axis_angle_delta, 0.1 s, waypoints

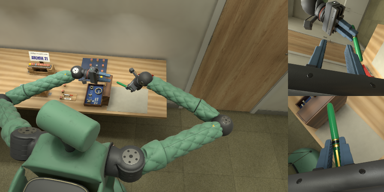R 643 -114 233, 20 53 -82, 92 -39 -2, 15. L 639 16 294, 0 -100 0, -8 1 -100, 38. Camera -223 -296 1482, 55 4 -84, 17 -98 6

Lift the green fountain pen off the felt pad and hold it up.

right position: -0.1 -1.1 6.3; rotation: 0.33 -0.11 0.94 20.9; gripper: 0.0
left position: 0.1 -0.4 0.0; rotation: -0.31 0.34 0.88 0.7
